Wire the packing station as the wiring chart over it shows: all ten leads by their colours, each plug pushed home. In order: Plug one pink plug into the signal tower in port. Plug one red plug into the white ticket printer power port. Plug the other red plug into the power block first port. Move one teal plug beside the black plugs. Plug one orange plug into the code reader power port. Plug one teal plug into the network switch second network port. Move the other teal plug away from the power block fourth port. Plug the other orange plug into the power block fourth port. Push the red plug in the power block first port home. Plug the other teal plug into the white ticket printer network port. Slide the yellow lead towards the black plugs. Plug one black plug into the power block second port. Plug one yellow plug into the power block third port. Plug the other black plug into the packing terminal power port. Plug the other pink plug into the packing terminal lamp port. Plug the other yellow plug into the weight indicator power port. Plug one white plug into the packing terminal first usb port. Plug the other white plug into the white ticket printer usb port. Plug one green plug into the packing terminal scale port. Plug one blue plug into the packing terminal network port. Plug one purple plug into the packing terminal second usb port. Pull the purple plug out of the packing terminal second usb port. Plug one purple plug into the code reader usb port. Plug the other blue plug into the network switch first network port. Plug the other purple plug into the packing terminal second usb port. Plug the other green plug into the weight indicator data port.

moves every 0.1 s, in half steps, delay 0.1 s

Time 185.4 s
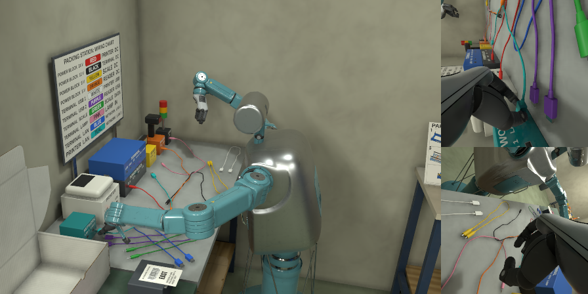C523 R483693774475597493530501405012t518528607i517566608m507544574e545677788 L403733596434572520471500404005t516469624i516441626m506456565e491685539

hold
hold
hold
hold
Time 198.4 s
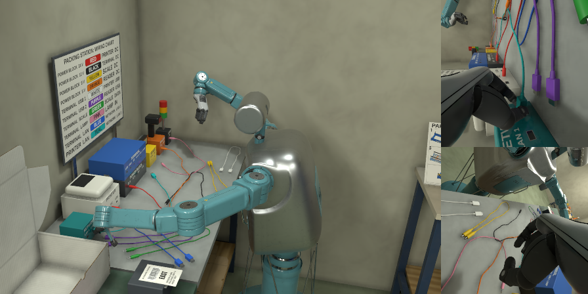C523 R484693774475596493530501405012t518528607i517566608m507544574e545677788 L397732596438573529463506407001t522463622i515439626m506455563e483687546

L500504500t500501500i500499500
L512506499496490501500t500502500i500499499
L526506496494480501500t500502500i500498499e539500463
L534504496493478504500t498506501i500496499m500502503
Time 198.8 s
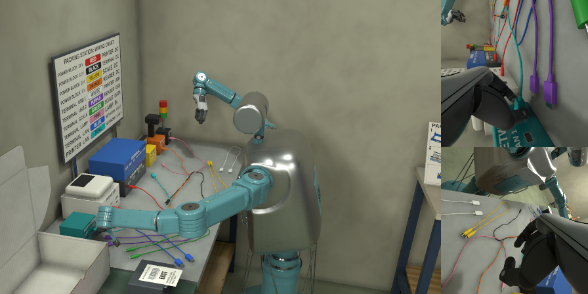C523 R483693774475597493530501405012t518528607i517566608m507544574e545677788 L399733595436573525467503406005t522466622i515436626m506455563e485687544

L532504497495480503500t496505501i500497499m500502504
L520502500496488501500t495504501i500499499m500501507
L508502500500496500500t496502501i500501500m500500506
Lt497501501i500502500m500500503
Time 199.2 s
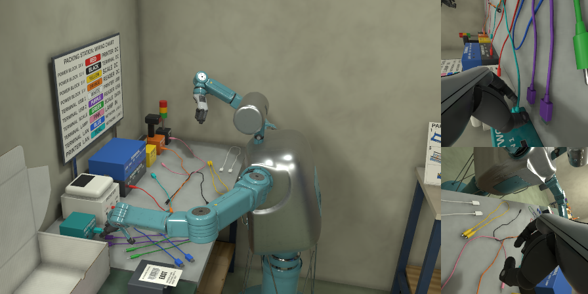C523 R483693773475596493530501405012t518528607i517566608m507544574e545677788 L404734594433572514479500402011t518471623i515433625m506457569e493686537

L500500500500500500500m500500502
Lm500500502
hold
Lt500498500i500502500m500499503
Lt500495500i500504500
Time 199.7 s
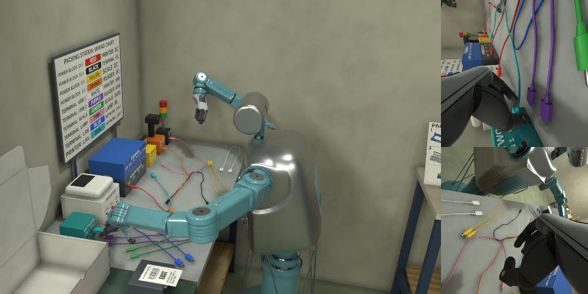C523 R483693774475597493530501405012t518528607i517566608m507544574e545677788 L404734594432572514479500402011t516472624i515434625m506457572e493686537

Li500504500
Lt499496500i500504500
Lt499496500i500504500
Lt499496500i500505500
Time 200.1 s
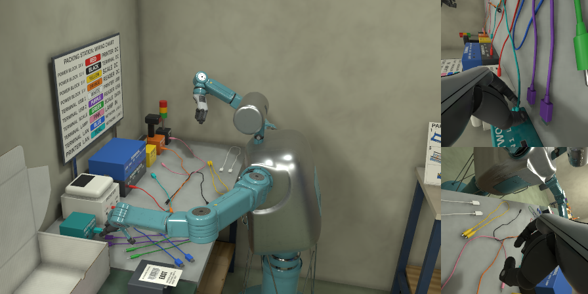C523 R483693774475597493530501405012t518528607i517566608m507544574e545677788 L404734594432572514479500402005t515467624i516438625m506456574e493686537

Lt500496500i500505500
Lt500496500i500501500
Lt500496500i500499500
Lt500496500
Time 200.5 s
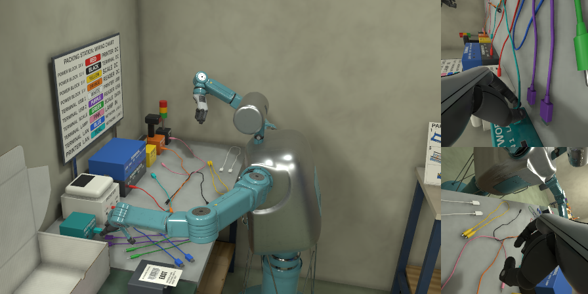C523 R483693774475597493530501405012t518528607i517566608m507544574e545677788 L404734594433572515479500402000t515463624i516442626m506456574e493686537

Lt500495500
Lt501497499i501505499m500500499
Lt500496498i501508498m500500497
Lt500495498i501509498
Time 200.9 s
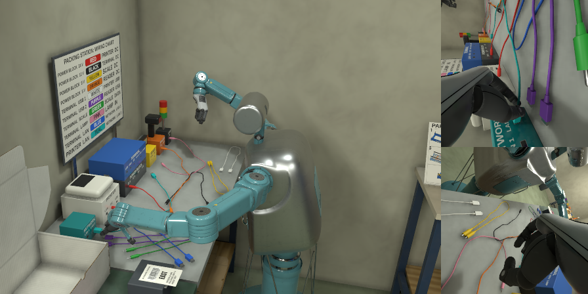C523 R483693773475597493530501405012t518528607i517566608m507544574e545677788 L404734594433572514479500402000t515459625i516441626m506456574e493686537

Lm500500497
Lm500500497
Li501507498m500500497
Lm500500497
hold
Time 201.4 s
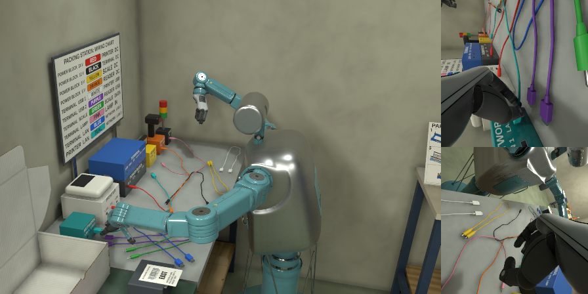C523 R483693774475597493530501405012t518528607i517566608m507544574e545677788 L404734594433572515479500402000t515460624i516443626m506456569e493686537

Lt501492497i502509497m500500497
L496500501t501486495i502515495
L492500502t502481492i504519492m500500497
L488500501t502479491i504521490m500499498
L486500501t502476489i503525488m500499498
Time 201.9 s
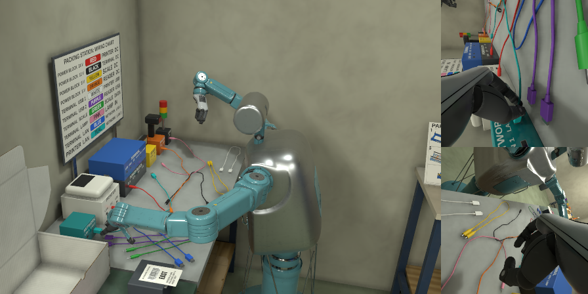C523 R483693773475596493530501405012t518528607i517566608m507544574e545677788 L404734594433573514479500402000t518456623i522447625m506456565e493686537

L485498505t501475488i500525487
L481496506t502474486i504525486m500500499
L485498505t501473484i507532480m500500499
L486494503t501471482i508536477
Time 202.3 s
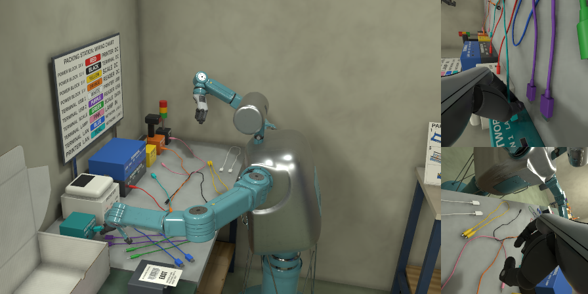C523 R483693773475597493530501405012t518528607i517566608m507544574e545677788 L402735595433573515478500402000t520451622i516446625m506455564e491687538

L486492503
L486490503t499471482
hold
hold
L494494499t499473482
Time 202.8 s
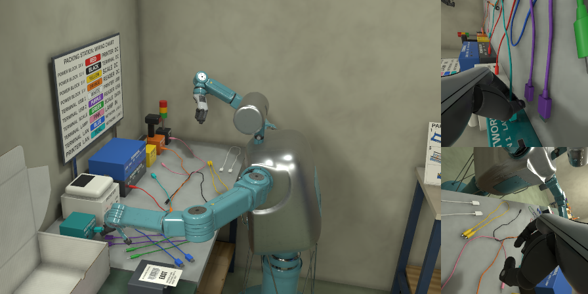C523 R483693773475596493530501405012t518528607i517566608m507544574e545677788 L402736595434573515478499403000t523450621i517446625m506455563e490687539

L498502498500500502500t496483490i505525486m500500502
L498504498t494505500i501505496m500501503
L496500501t492521503i499489500m500501509
L490494502t493521503i499488500
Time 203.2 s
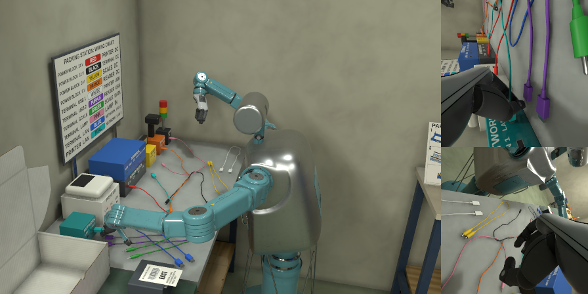C523 R483693774475596493530501405012t518528607i517566608m507544574e545677788 L402736595433573515477499403000t522452621i516446625m507455565e491687539

L483488506i498488502
L477484507502498502500i498491501m500500503
L480488504i499495501
L490494502i500499500
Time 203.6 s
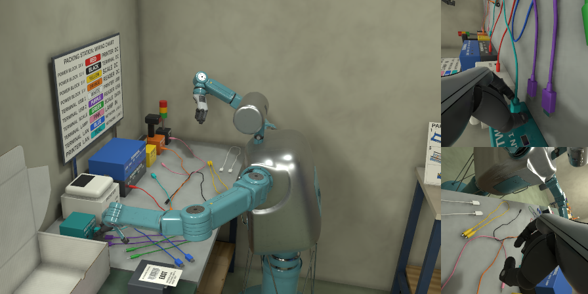C523 R483693774475597493530501405012t518528607i517566608m507544574e545677788 L399734596433572515478499402012t515472624i515433626m507456573e489687541

L497498503i500502500
hold
hold
hold
hold
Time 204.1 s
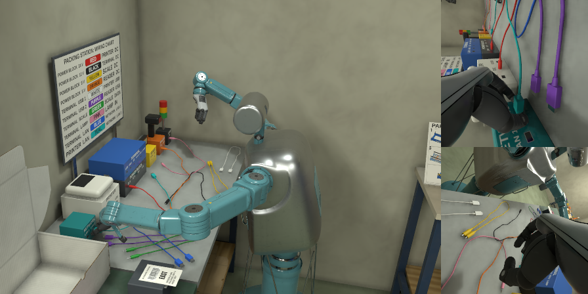C523 R483693774475597493530501405012t518528607i517566608m507544574e545677788 L397733596432572515478500402013t515473624i515433626m507456574e488687541

L502500498
hold
L500500498
hold
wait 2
